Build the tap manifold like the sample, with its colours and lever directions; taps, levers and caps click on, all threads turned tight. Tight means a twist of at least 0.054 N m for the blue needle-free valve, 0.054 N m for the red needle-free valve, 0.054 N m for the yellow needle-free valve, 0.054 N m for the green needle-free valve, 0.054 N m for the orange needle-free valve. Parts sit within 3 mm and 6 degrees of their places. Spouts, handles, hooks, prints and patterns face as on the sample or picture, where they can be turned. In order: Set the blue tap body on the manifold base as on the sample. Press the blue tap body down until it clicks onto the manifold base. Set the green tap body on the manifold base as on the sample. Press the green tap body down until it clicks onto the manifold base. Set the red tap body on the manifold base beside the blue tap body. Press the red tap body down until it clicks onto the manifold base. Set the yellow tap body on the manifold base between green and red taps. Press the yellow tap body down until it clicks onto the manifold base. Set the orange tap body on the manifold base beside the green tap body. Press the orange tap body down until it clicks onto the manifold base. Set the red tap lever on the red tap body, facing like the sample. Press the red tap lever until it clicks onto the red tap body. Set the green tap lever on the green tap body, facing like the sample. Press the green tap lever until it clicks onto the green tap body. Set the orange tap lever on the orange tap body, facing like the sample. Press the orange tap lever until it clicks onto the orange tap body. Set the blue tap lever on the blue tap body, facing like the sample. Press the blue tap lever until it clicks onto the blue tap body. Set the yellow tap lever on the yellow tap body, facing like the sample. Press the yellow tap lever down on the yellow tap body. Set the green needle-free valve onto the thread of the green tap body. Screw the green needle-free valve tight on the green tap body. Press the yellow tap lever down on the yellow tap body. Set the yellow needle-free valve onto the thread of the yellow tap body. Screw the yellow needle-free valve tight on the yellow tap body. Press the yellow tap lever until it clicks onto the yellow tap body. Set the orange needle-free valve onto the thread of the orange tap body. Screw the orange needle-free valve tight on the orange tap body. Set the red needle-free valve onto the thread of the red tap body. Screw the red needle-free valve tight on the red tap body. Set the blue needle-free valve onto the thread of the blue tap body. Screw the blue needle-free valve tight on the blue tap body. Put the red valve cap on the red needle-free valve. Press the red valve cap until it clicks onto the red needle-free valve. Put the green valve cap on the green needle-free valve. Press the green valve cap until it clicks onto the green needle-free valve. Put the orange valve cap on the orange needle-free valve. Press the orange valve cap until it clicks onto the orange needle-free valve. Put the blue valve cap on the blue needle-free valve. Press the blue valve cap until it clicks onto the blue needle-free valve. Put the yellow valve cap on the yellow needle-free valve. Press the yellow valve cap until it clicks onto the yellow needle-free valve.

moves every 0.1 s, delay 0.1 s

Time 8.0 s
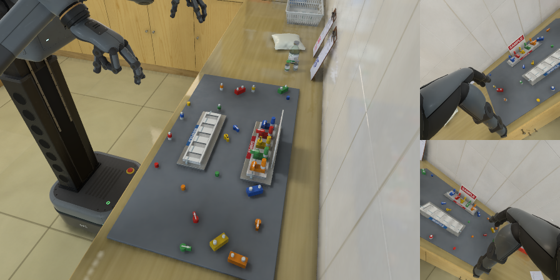C544 R448598406500600500595500468096t517487622i529606623m506607625r487540567e356601379 L485609525500600499405500531096t517513622i529394623m506393625r487460567e430611602

B500500463
R498499499 L498499499 B500500457
L501500498 B500500451
B500500445
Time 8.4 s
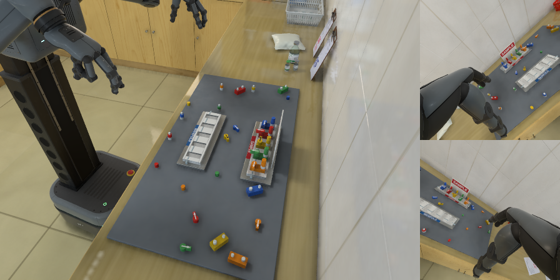C544 R436598396500600499591499458096t517487622i529606623m506607625r487540567e343601379 L485608510500600499409501541096t517513622i529394623m506393625r487460567e439611592

B500500438
R498499500 B500500433
B500500428
L499500499 B500500424
